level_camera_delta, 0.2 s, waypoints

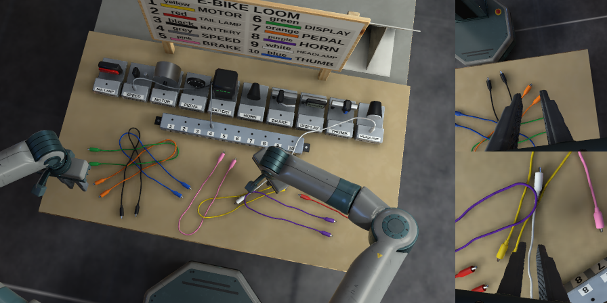R 114 1440 237, 0 100 0, -55 0 83, 18. L -437 1276 193, -3 98 -18, -98 1 19, 29. Base. Camera 2308, -1 98 22, 100 1 0

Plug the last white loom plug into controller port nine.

R500534499500503500500 L500500500 B500500500
